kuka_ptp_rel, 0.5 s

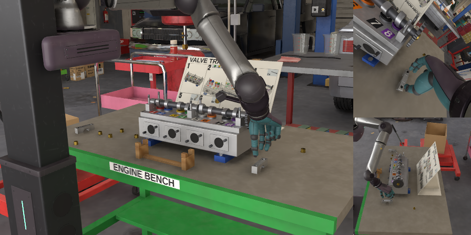R joints 31 94 -49 80 -57 -70 48, 379 -404 65, 0 1 -100, 100 3 0, 44, tips 15 17 125, 23 76 126, 6 76 125, -10 40 66, -22 39 60. Torso joints 916. Base. Camera -714 -904 499, 78 57 -27, 58 -81 -3

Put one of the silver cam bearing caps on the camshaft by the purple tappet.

PTP_REL {A1 0.32, A2 0.44, A3 0.13, A4 -0.70, A5 -0.10, A6 0.12, A7 -0.07}
GRIP(44.0)
